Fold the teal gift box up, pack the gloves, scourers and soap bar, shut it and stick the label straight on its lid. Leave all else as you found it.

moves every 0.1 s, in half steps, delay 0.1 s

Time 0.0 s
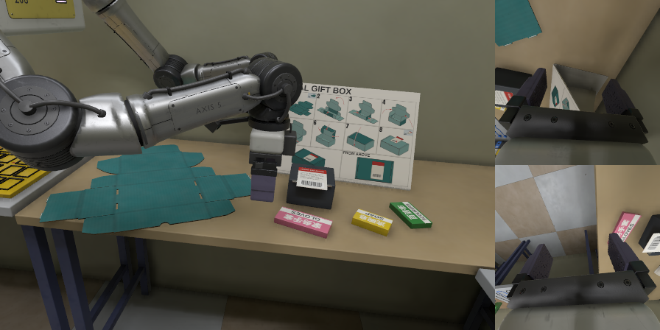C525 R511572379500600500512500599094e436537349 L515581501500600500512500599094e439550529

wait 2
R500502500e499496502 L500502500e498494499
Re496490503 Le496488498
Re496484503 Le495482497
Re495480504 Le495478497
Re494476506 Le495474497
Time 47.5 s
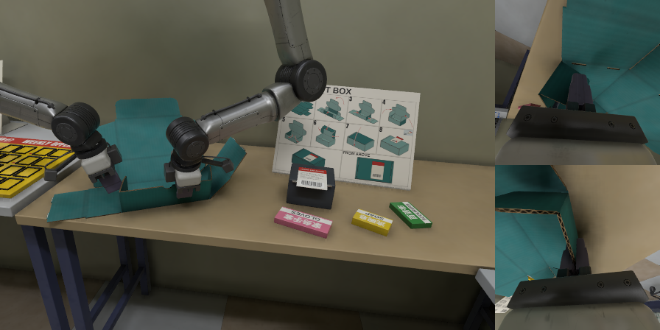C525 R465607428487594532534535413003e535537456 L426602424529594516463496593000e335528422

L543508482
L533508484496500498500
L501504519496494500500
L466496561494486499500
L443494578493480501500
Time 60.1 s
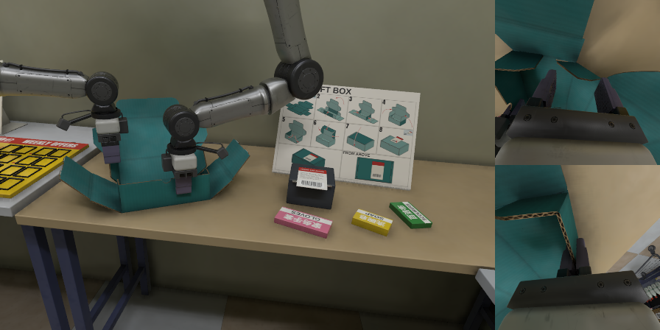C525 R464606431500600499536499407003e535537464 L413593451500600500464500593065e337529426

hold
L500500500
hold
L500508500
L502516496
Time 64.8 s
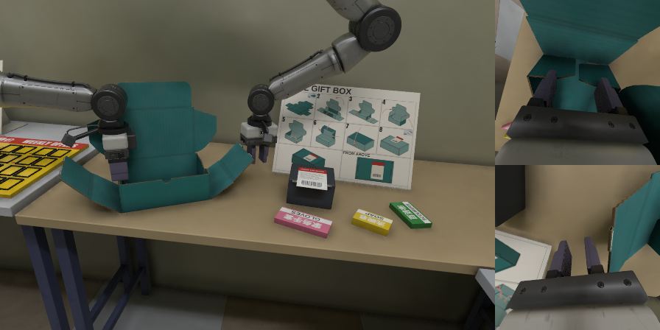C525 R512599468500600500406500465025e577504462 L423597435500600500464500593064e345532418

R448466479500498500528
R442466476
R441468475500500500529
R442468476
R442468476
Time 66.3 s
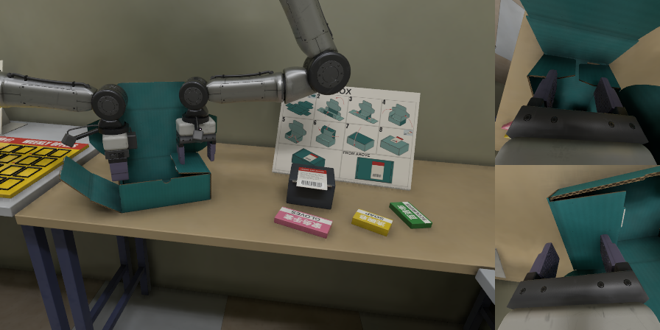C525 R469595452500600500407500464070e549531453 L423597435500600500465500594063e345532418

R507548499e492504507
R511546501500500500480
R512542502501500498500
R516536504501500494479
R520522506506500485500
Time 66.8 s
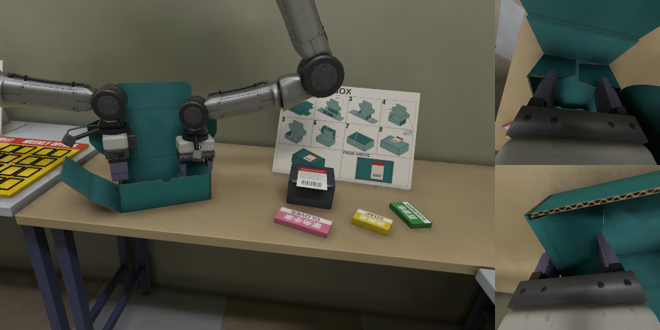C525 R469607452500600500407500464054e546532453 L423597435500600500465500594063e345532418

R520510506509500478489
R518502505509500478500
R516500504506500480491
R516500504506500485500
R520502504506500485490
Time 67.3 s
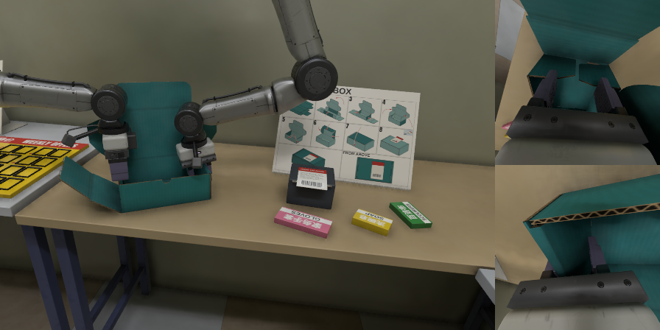C525 R473609453514599506408515464035e542534452 L423597435501600500465500594063e345532418

R522504505505500487490
R518504505503500490490
R514504503502498492490
R512506502
hold
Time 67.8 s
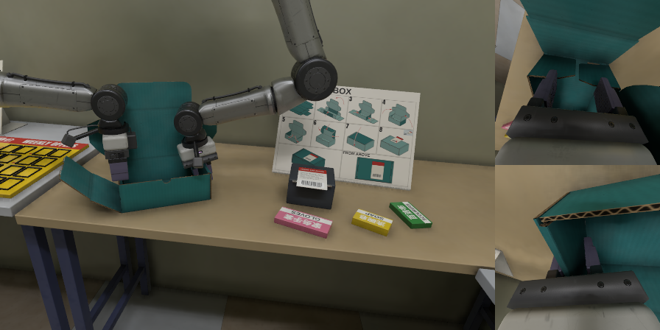C525 R475609454518598507409520465022e543534452 L423597435501600500465500593063e345532418

hold
R508506502500500496495
hold
hold
R506508501
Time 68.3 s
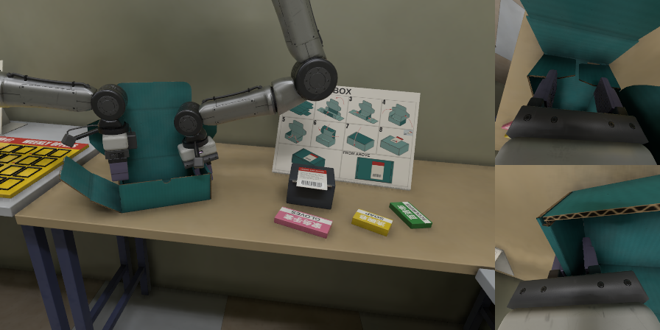C525 R475609454519598508409521465020e542534452 L423597435501600500465500593063e345532418

R504510500
R504514500
R506516501
R506518501
R507518499
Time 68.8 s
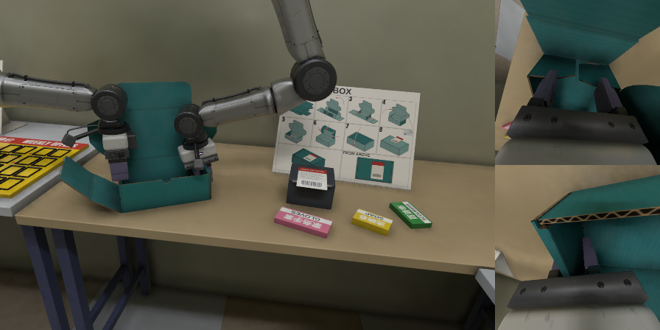C525 R475610454520598507409521465020e542534452 L423597435500600500465500593063e345532418

R507520499
R507522499
Re492506507
hold
hold
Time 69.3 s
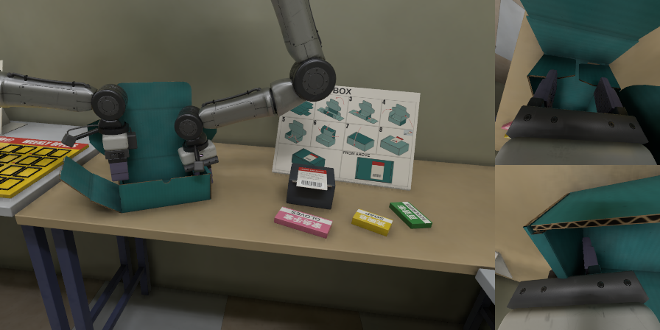C525 R475612454519598507409521465020e541534452 L423597435500600500465500593063e345532418

hold
R508510497502500496500 L499500497
R508506497 L497482496500498500462
R508504497502502496500 L492458494500486500500
L483444493502468501500
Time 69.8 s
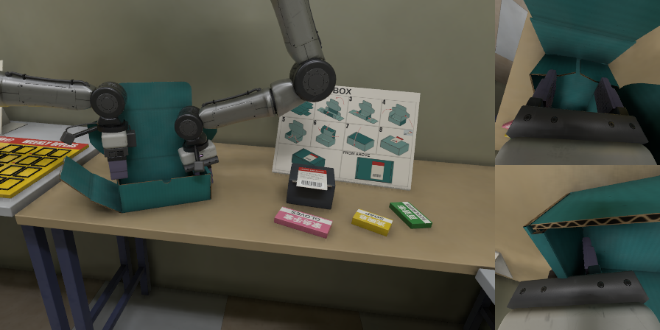C525 R475611454520598507409521465020e542535453 L423594434500600500463501593065e345532417

L468454488502446501500
L457472484500430500500
L451484481500422500500e467456446
L449488480500420500500
L441492478500420500500
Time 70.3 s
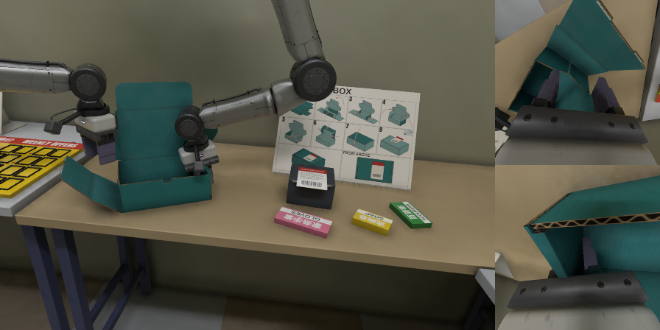C525 R476611454520598507409521466020e542534452 L413585431500600500419500558052e338524405

L434494474500420500500
L423498471500420500500
L418502468500420500500
L417514469500424500500e453432473
L426530472500434500500e466448482
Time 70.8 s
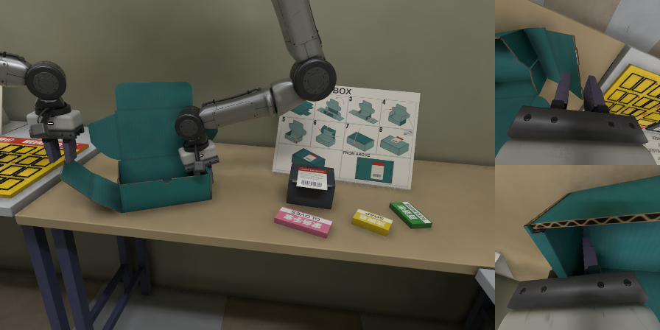C525 R476611454520598507409521466020e542534452 L391585422501600500402501482025e325503391

L455560483502460501500e495488493
L484578492
L500556500500498500500
L502520501
L500502500
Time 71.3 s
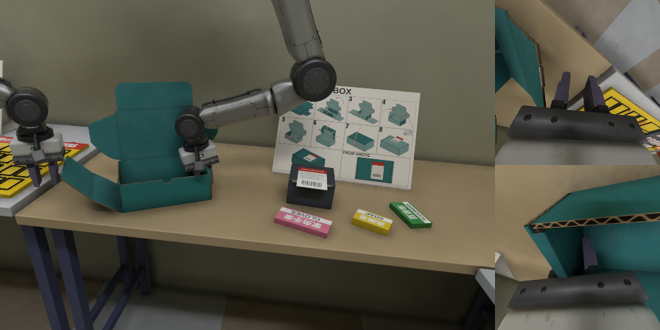C525 R476611454520598507409521466020e542535452 L385598420500600500407500465025e326504390

hold
L503498499500500500515
L515492506
L532482512500500500528
L549474519
L560468523500502500540
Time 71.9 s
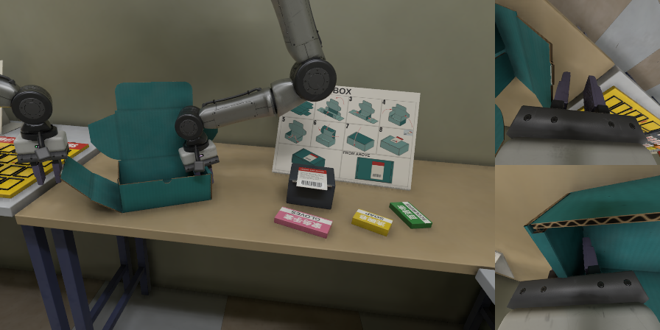C525 R476611454520598507409521466020e542534452 L389596421500600500406500465025e327505389

L568466525500502500538
L570466526
L568468525e554538497
L580472529e563546501
R489506494 L587488532e580556504
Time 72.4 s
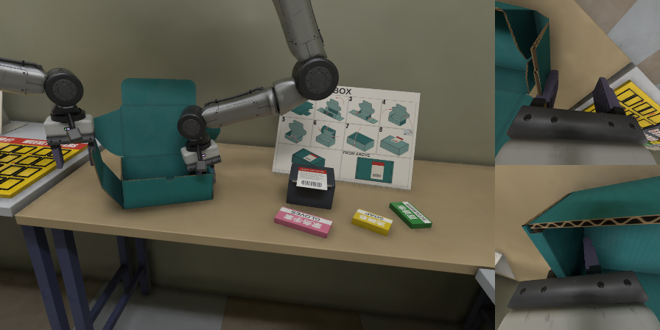C525 R477611455519598507408521466022e543533453 L404587427500600500406501465064e338513387

L575504526e579550508
L565522523e572542513
L559536520e565538518
L550544517
L538548513
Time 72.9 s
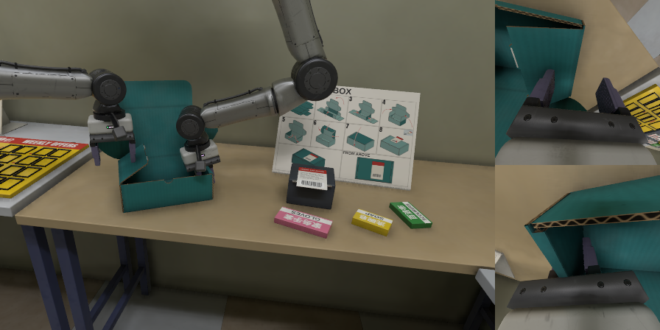C525 R476611454520598507409521466020e542534452 L423589435500600500406500465070e357525390

L518548505
L503550499500500500491
L491550495
L488548496500500500480
L485542494499500502500
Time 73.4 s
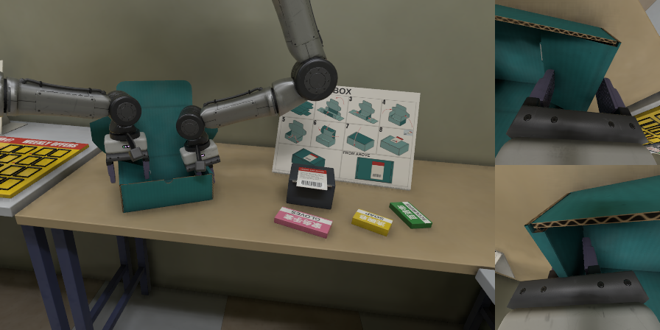C525 R476611454520598508409521466020e542534452 L429602436500600500406500465066e364529394

L483534493497500505485
L480522494494500515500
L479510493492500523491e518510509
L481504492492500523500
L483500493493500521492
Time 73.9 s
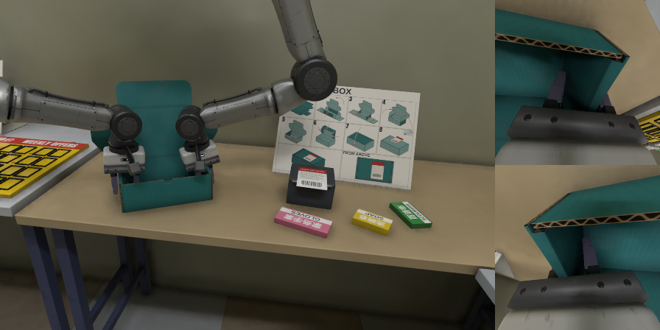C525 R476611454520598508409522466020e542534452 L425609435491600497407491465034e366531396

L481500492493500517500
L480500494495500513490
L483502493496500512490
L485504494
L487506495499500506490
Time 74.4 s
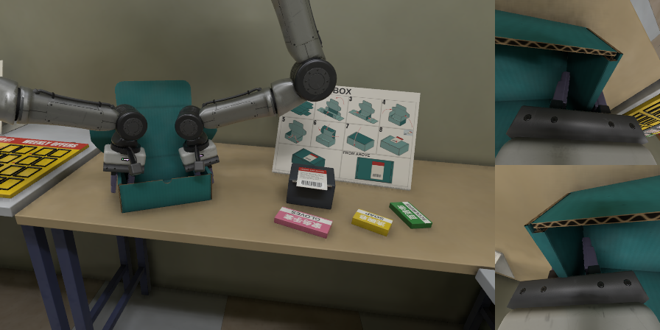C525 R476611454520598507409521466020e542535452 L423609434482598493408480466027e368532396

hold
hold
hold
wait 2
L495510497
L495512497
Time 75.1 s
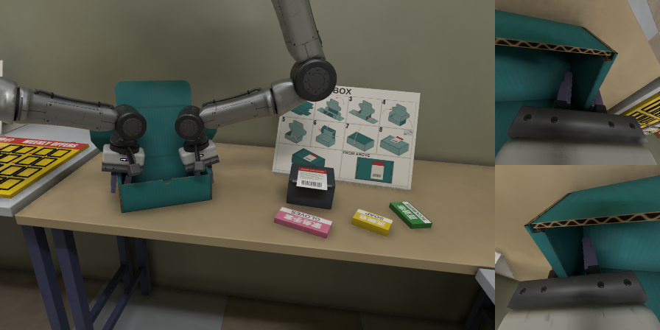C525 R476611454520598507409521466020e542534452 L422609434480598493408479466020e368532396

L495516497
L495518497
L494520499498500504506
L494518499
L494518499
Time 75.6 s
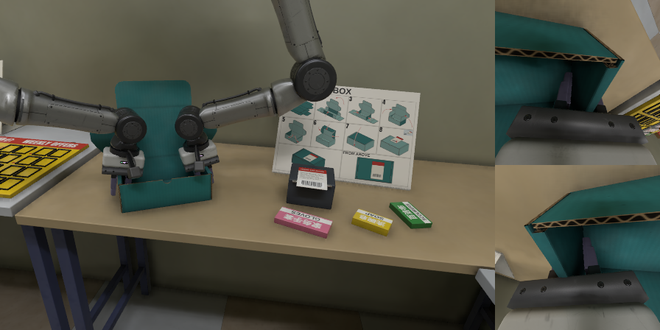C525 R476611454520598507409521466020e542534452 L422611434480598493408479466020e368532396

L494520499
L494520499
hold
hold
hold
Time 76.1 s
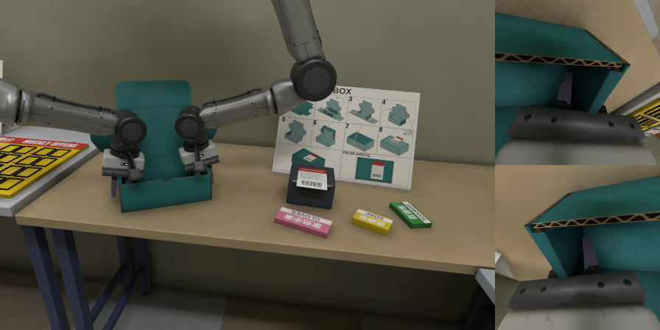C525 R476611454520598507409521466020e542534452 L422612434481598493408479466020e369532396

hold
R504502497501498498517 L496506495498498504517
R504500497 L497496492498496504500
R505498496 L498496490
R504492497501498498500 L497492494
R503462499 L498466499
R500426500501498498540 L500434500e485488485
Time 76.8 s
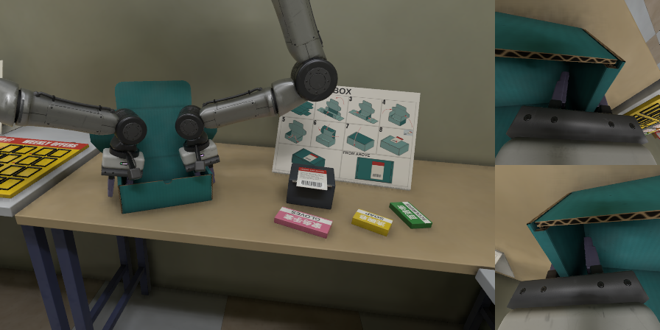C525 R476611454520598508409522465028e542534452 L421611432479597492409478465034e369532395

R507408499500498500540 L501418498e482484483
R521412500499496502540 L497418496501500498500e479482480
R559440500497486505500 L488432485504500488500
R597470497497478510500e603428523 L473452470509500480500
R616488482497472510500e611410520 L462474460511500474500
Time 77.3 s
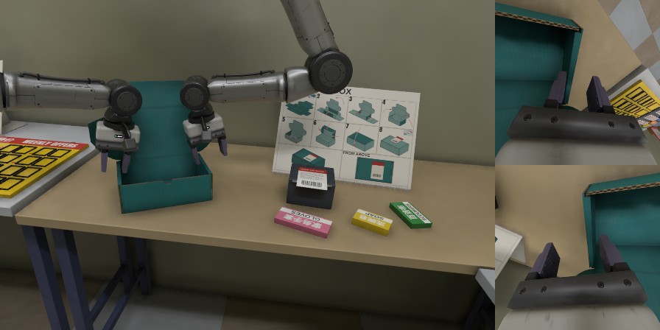C525 R482591454518598508411520460072e553528453 L420592431483598493409481464037e363527390

R614492465499472511500e601404510 L462488460510500472500
R602496443498472512500 L476494474506500480500
R596500431498472512500 L491498491
R595500423501472512500
R590500419502472510500
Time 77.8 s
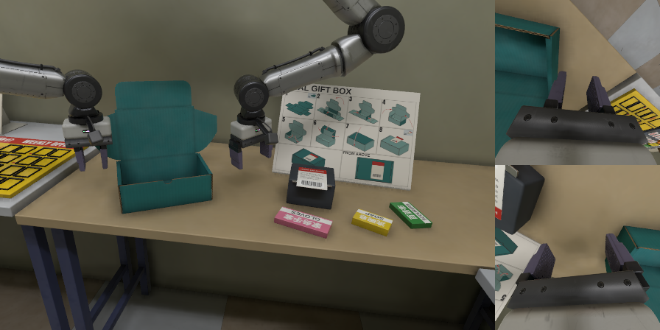C525 R510589443506599509422510438085e578504455 L413588424500600500407500463037e346516385

R585500416499472511500
R586502419499472511500
R590500419501472512500
R589502418501472512500
R585510421501474512500e509478491
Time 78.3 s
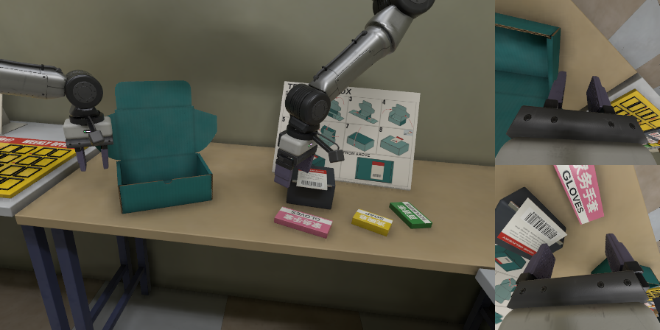C525 R536589419491599509442503419085e588485450 L413588424500600500407500463037e346516385

R576524429500476509500
R548552455502484505500
R519576481501492503500
R501582498
R498572504
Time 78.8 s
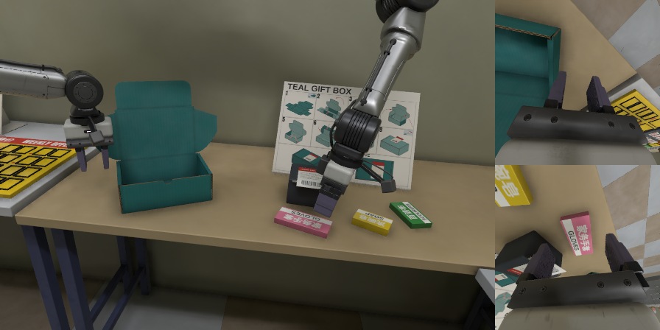C525 R550601407484598508455500411085e584493446 L413588424500600500407500463037e346516385

R499542502
hold
hold
R502500501
hold
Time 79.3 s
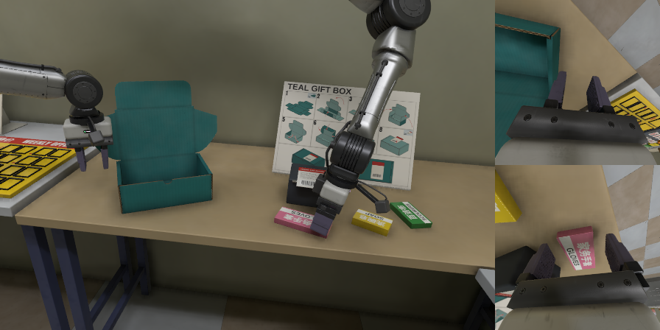C525 R550608407484598508455500411085e582497444 L413588424500600500407500463037e346516385

R503504499
R505508498500498500500
R505510498
R503510499500498500500
R503512499
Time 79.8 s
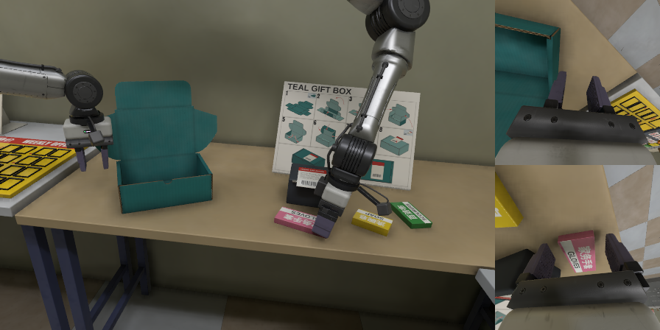C525 R551610407484598508456500410085e582497444 L413588424500600500407500463037e346516385

R500512500
R498512499
R500512500
R502510501
R500506500
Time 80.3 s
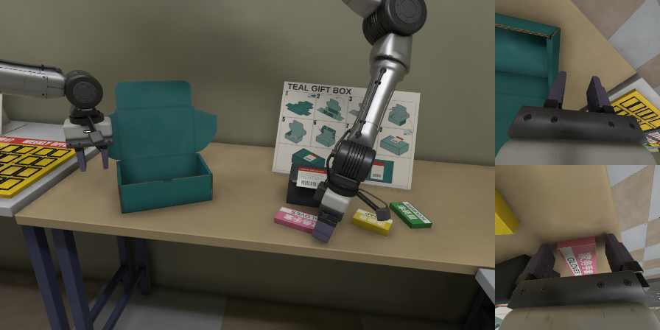C525 R551613407484598508456500410085e580500443 L413588424500600500407500463037e346516385

hold
hold
R500500500
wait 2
R499500502
hold
R499500502
hold
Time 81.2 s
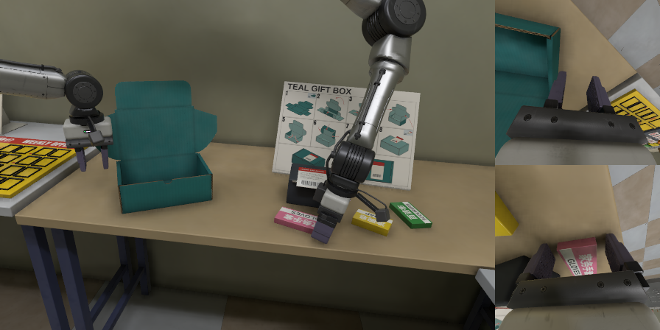C525 R551614407484598508456500410085e580500443 L413588424500600500407500463037e346516385

hold
R500500500500500500468
hold
hold
hold
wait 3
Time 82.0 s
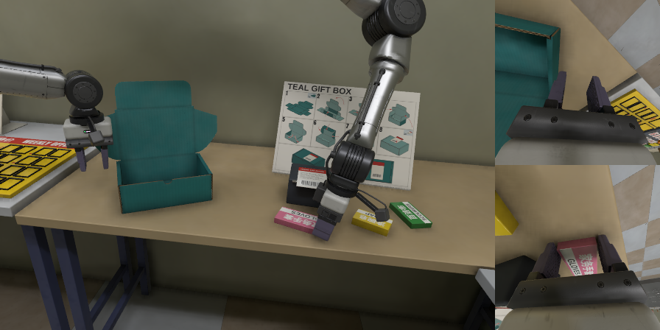C525 R551614407484598508456500410059e580500443 L413588424500600500407500463037e346516385

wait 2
R500500500500500500495
R500488500
R500466500
R500442500e525462518
R502426501
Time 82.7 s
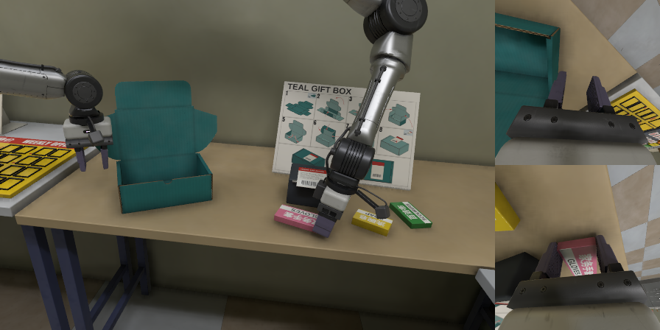C525 R551611407484598508456500410057e581498444 L413588424500600500407500463037e346516385

R501418503
R501414498
R500432500
R498468499
R497494501
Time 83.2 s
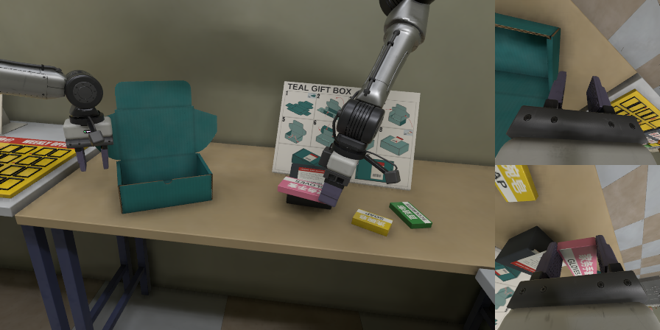C525 R551590407485599508456500410057e589484448 L413588424500600500407500463037e346516385

hold
hold
R476500512500494500500
R444500525500486500500
R411500539500478500500
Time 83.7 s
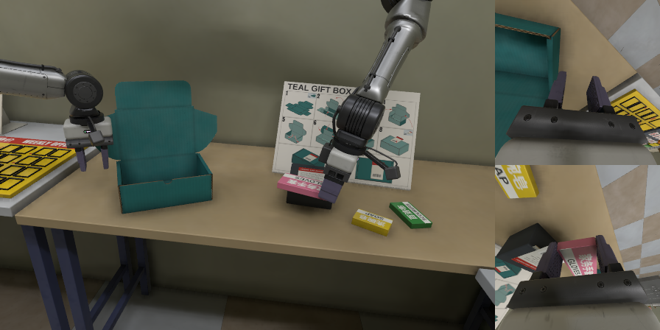C525 R549589408484598508458500409057e589483449 L414588424500600500407500463037e346516385

R393500548500472500500e484538517
R384500552500470500500e479550523
R383500554499470502500
R384500552499470502500
R384500552502468501500
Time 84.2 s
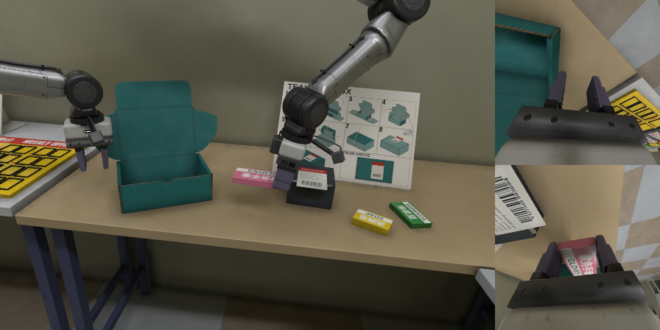C525 R522590420483599503480500402057e584494453 L413588424500600500407500463037e346516385

R384500552502468501500
R384498552500470500500e439576538
R384498552500470500500e430578547
R383500554500470500500
R384500552499470502500
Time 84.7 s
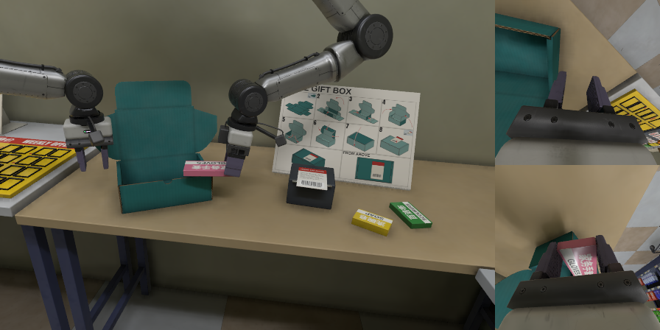C525 R491589433483599499508500400057e570513461 L413588424500600500407500463037e346516385

R386500553499470502500
R395512549502472501500
R408528542500476500500
R442550524500486500500
R478568511e463518510
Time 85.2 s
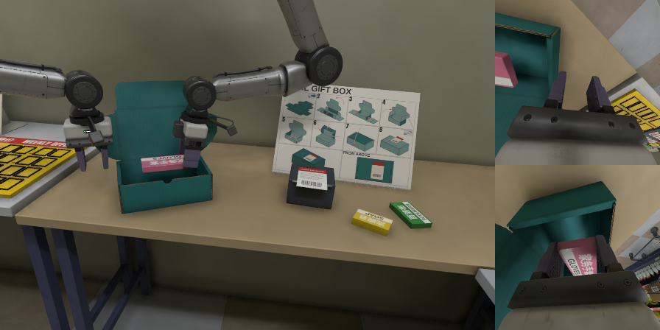C525 R463592446484598494534500406057e546530473 L413588424500600500407500463037e346516385

R500578500
R503574499
R501556498
R500538500500498500514
R502518501
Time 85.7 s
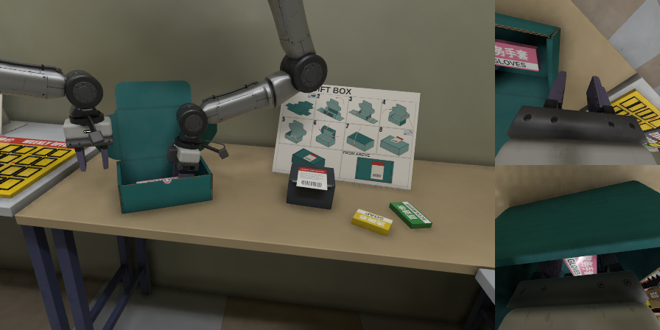C525 R460610447484598494536500407057e539533473 L413588424500600500407500463037e346516385

R502506501500500500500
hold
hold
hold
R500478500
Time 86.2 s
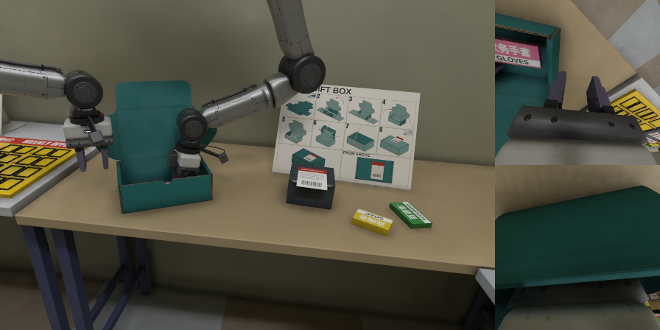C525 R460613447484598494536500407071e538534473 L413588424500600500407500463037e346516385

R500452500
R500428500
R504414500500498500512e524484515
R527420496500492500500e536476517
R558436492501486498500e554466513 L500500500
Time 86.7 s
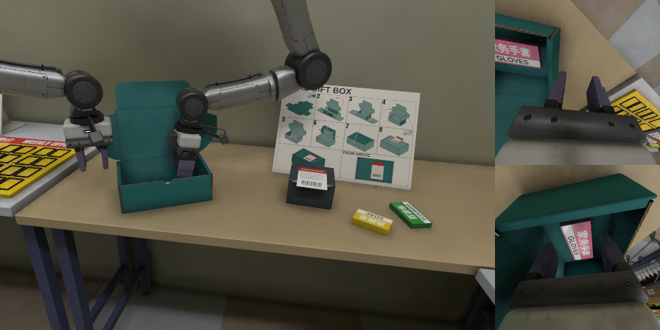C525 R461597447484598494537500407071e542531474 L413588424500600500407500463037e346516385

R592464485504478497500e573452507
R613488483504472497500e583440505
R623500481504468497500e585432502
R625500482504468497500e581426500
R623498481504468497500e577424495
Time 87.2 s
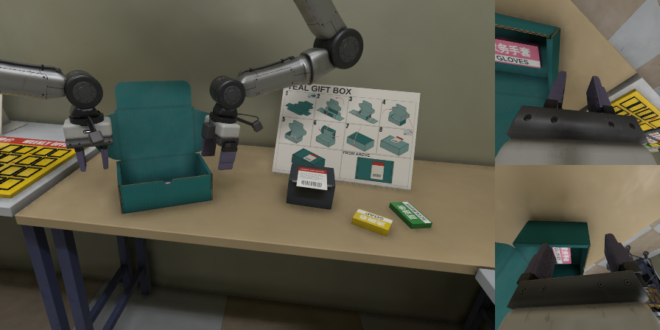C525 R487590443487599493558502419083e561518477 L413588424500600500407500463037e346516385

R623500481504468497500e570422492
R622500479504468497500e563422488
R623500481504470497500e558420485
R623500481504470497500e552422482
R623500481504468497500e547422475
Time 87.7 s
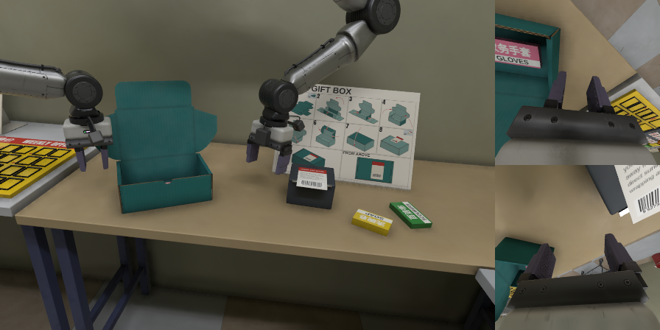C525 R520590439491599493579503438083e579497475 L413588424500600500407500463037e346516385

R621500480504468497500e542424468
R623500481504468497500
R622500483504470497500
R623498481504470497500
R621498480504468497500
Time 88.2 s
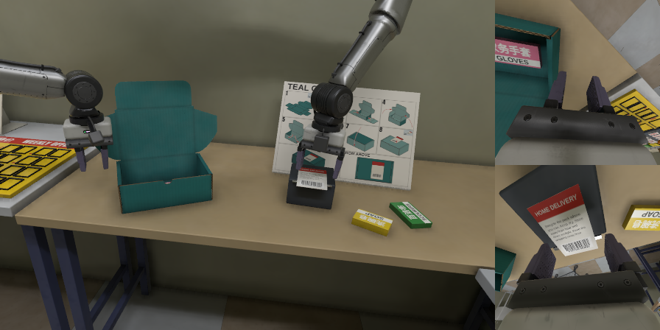C525 R552590434495600495593503464083e589478468 L413588424500600500407500463037e346516385

R621500480504468497500
R622500483504470497500
R623498481504470497500
R623498481504468497500
R620502482505468498500
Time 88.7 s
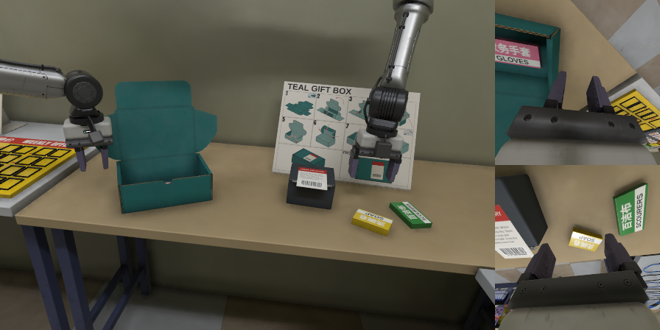C525 R585590429498600497600502492083e593469463 L413588424500600500407500463037e346516385

R616508482505468498500
R606520484504472497500e489546499
R571550490502482496500
R530580500501492498500
R501586498500498500500e469588481
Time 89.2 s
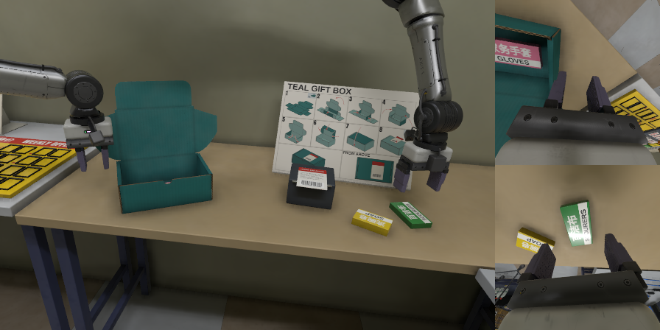C525 R611597426500600500599500515083e590478462 L414588424500600500407500463037e346516385

R496574500
R498542499
R499516502
hold
hold
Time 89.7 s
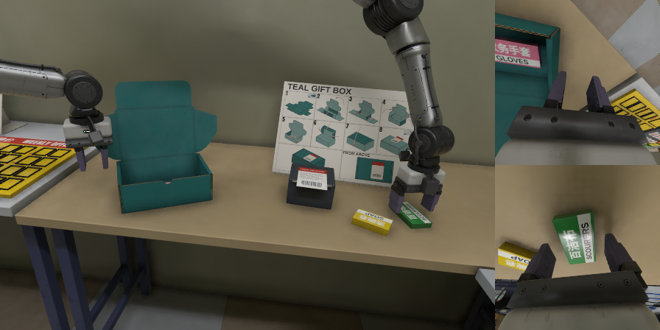C525 R611609426500600500599500515083e584493459 L413588424500600500407500463037e346516385

R497502501
R499506502
R502510501500502500500
R501512498
R501512498
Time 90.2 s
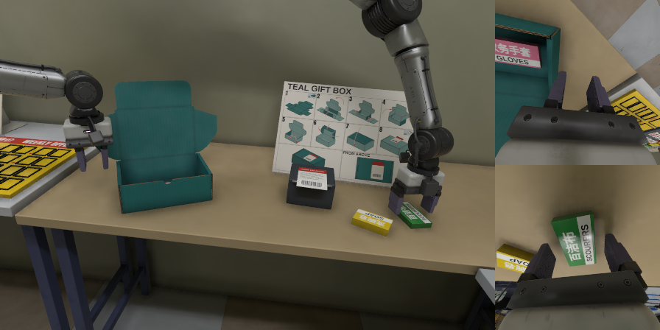C525 R611611426500600500599500514083e584494459 L413588424500600500407500463037e346516385

R500510500
R500510500
R500512500
R500512500
R500508500
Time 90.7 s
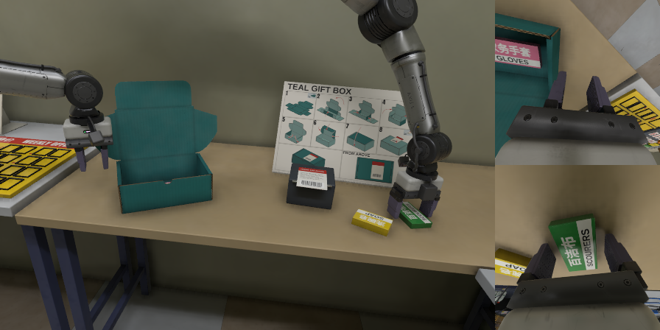C525 R611614426500600500599500514083e582498458 L413588424500600500407500463037e346516385

hold
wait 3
R500500500500500500467
hold
hold
hold
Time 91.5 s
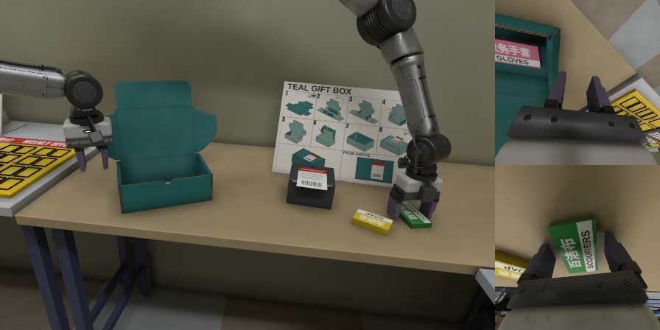C525 R611614426500600500599500514079e581499457 L413588424500600500407500463037e346516385

hold
hold
hold
hold
R500496500500500500494
R500476500
